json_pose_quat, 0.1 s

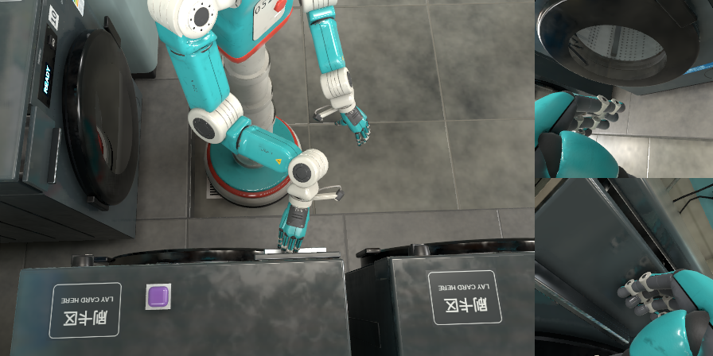R 384 -248 899, 10 -18 -98, 48 -85 20, 50, tips 10 1 82, 14 61 83, 2 60 82, -8 61 81, -18 62 71. L 300 56 759, 0 0 -100, -100 0 0, 63, tips 10 8 81, 14 -69 82, 3 -70 83, -8 -70 80, -19 -69 68. Camera 423 -383 1775, -18 20 -96, 73 68 1
{"right": {"position": [0.384, -0.248, 0.899], "rotation": [0.099, 0.962, 0.254, 0.027], "gripper": 0.050, "thumb": [0.010, 0.001, 0.082], "index": [0.014, 0.061, 0.083], "middle": [0.002, 0.060, 0.082], "ring": [-0.008, 0.061, 0.081], "little": [-0.018, 0.062, 0.071]}, "left": {"position": [0.300, 0.056, 0.759], "rotation": [0.001, 0.707, -0.708, -0.001], "gripper": 0.063, "thumb": [0.010, 0.008, 0.081], "index": [0.014, -0.069, 0.082], "middle": [0.003, -0.070, 0.083], "ring": [-0.008, -0.070, 0.080], "little": [-0.019, -0.069, 0.068]}}

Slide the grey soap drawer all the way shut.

{"right": {"position": [0.388, -0.251, 0.900], "rotation": [0.099, 0.962, 0.255, 0.027], "gripper": 0.051, "middle": [0.002, 0.063, 0.083]}, "left": {"position": [0.299, 0.056, 0.759], "rotation": [0.000, 0.707, -0.708, -0.001]}}
